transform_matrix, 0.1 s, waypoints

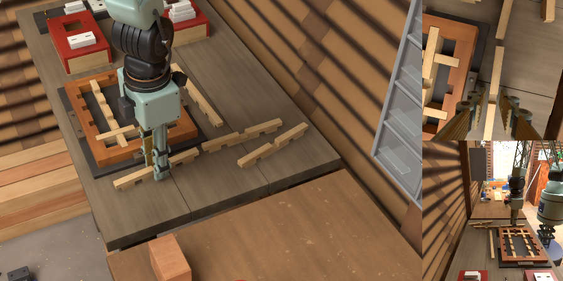R 521 365 30, 0 0 -100, 10 -99 0, 30. Camera 282 -473 955, 29 65 -70, 91 -41 -1
matrix: 0.995 0.100 -0.004 0.521 0.100 -0.995 0.000 0.365 -0.004 -0.001 -1.000 0.030; gripper: 0.030

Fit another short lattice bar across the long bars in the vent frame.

matrix: 0.995 0.099 0.002 0.520 0.099 -0.995 0.001 0.365 0.002 -0.001 -1.000 0.030; gripper: 0.000
